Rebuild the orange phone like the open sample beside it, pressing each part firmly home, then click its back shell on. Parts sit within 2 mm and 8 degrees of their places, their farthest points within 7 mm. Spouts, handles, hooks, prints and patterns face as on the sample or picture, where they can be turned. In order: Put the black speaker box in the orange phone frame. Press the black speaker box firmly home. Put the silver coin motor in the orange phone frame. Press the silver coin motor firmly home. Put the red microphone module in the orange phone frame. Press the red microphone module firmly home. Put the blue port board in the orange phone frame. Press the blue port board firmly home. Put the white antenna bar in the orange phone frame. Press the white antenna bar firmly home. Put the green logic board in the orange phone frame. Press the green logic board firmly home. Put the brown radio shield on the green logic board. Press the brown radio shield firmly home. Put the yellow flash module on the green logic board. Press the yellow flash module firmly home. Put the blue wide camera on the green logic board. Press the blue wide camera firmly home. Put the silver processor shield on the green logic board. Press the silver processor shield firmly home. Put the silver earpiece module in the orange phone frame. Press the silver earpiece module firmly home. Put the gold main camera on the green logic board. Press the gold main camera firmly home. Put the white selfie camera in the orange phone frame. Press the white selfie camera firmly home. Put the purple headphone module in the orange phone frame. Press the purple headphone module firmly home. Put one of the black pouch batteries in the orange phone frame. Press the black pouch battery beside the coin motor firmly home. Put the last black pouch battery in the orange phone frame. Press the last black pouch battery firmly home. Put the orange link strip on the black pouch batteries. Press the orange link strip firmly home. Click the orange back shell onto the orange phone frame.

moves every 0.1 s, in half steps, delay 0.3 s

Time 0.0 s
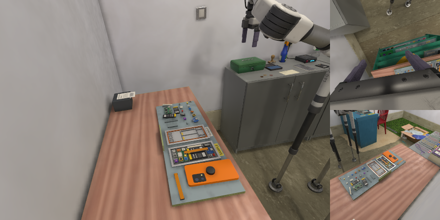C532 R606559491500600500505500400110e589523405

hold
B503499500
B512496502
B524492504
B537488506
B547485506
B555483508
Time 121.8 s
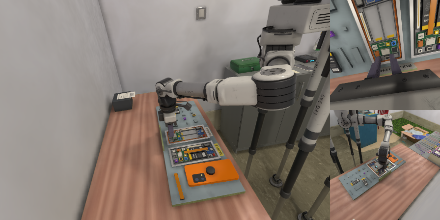C532 R492627402500600499513499401026e559551345

R569500583
R571500585502496500500
R569502583
R564502576500496500500
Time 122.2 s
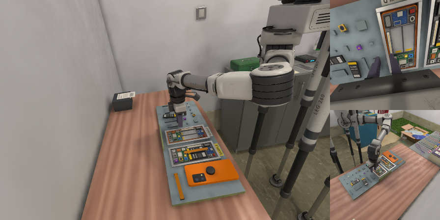C532 R504626417500600499515499401026e557550346

R549502560
R534504542
R520504523502500498500
hold
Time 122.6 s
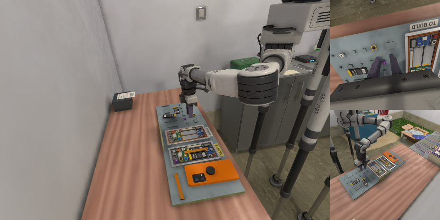C532 R518626433499600499517499402026e551551350

hold
hold
hold
hold
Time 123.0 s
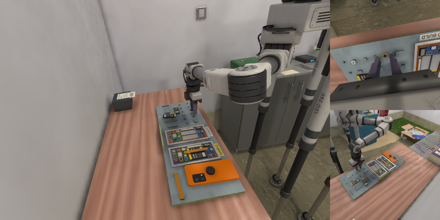C532 R523626439500600499518499402026e547551353

hold
R500506500500496500500
R502512500500494500500
R502514500
R502514500500498500500
R500512500
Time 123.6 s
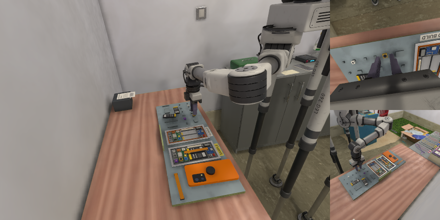C532 R523627439500600500520500402026e547551353

R500508500
R500504500
hold
hold
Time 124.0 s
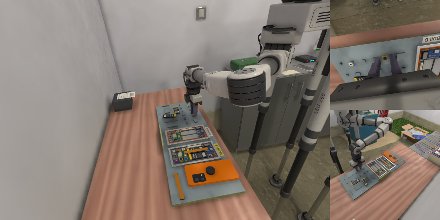C532 R523630439500600500521500402026e547553353

R500500500500500500484
hold
hold
hold
hold
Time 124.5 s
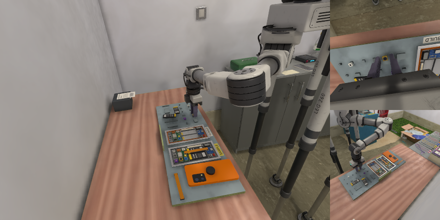C532 R523630439500600500521500402026e547553353

hold
R500500500500500500496
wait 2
R500496500
R500492498
R497484496
R495480491
R484482474
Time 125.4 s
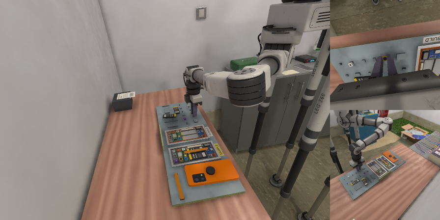C532 R523630439500600500521500402013e547553353

R473488453500502500500
R460494433
R452498420500502502500e550500467
R447500415500502500500
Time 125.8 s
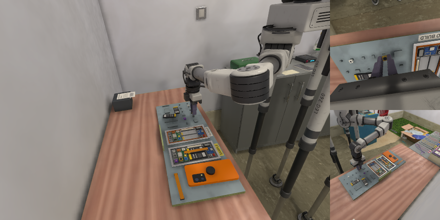C532 R522626437500600500521500402013e549551352

R447500411500504500500
R447500411498504500500
R449500410498504502500
R449500414
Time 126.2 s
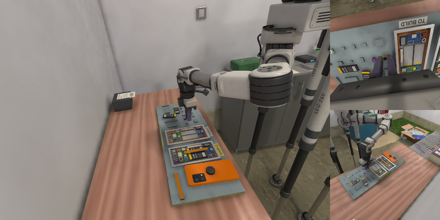C532 R512625422500600500519500402013e558550345

R454502422500502500500
R465506440500502500500
R476510459
R487510478
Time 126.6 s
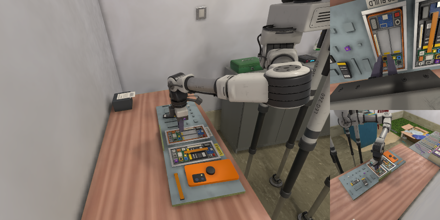C532 R501625404500600500517500401013e565549341

R493508491
hold
hold
hold
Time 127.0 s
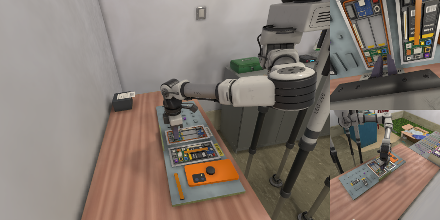C532 R496627394500600500516500401013e567550341

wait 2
R500504500500504500500
R498508500500508500500
R498510502
R498510502
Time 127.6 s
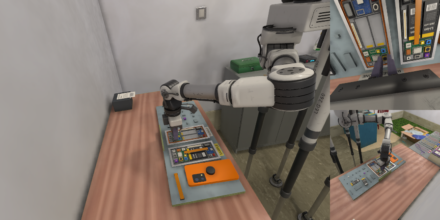C532 R495627394500600500516500401013e567551341

R500510500
R500508500500500500510
R500504500500500500505
hold
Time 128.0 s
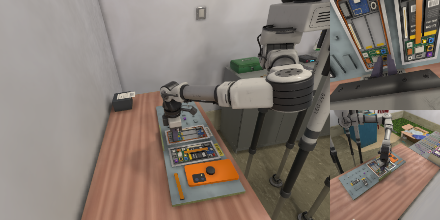C532 R495629394500600500512500401013e566551341

hold
hold
hold
hold
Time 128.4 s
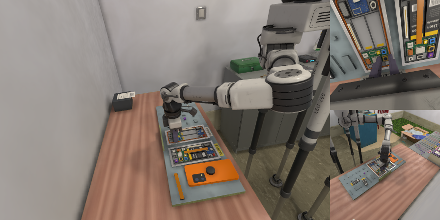C532 R495630394500600500512500401018e566552341

hold
R500494500
R500488500
hold
R500496500
hold
R498498500500500500482
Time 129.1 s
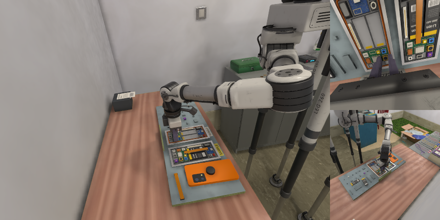C532 R495629394500600500512500401018e566551341

hold
R500500500
hold
hold
hold
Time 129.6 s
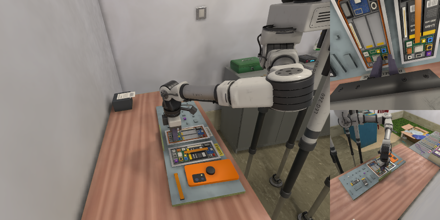C532 R495628394500600500512500401010e566551341

R500504500
R500510500
R500516500
R500524500
R500532500e498526500
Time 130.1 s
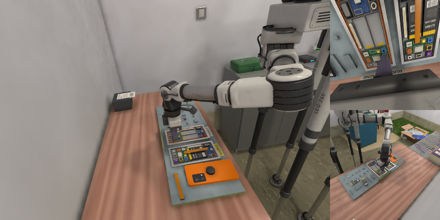C532 R495629394500600500512500401000e566551341

R500540500e494526499
R500542500e498526500
Re494518503
hold
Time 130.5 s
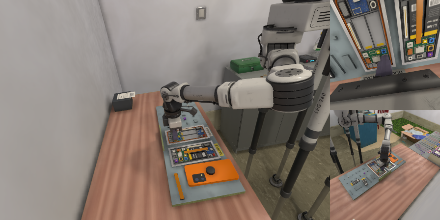C532 R495630394499600500512500401000e566552341

hold
hold
R500520498
R500500498502500498522
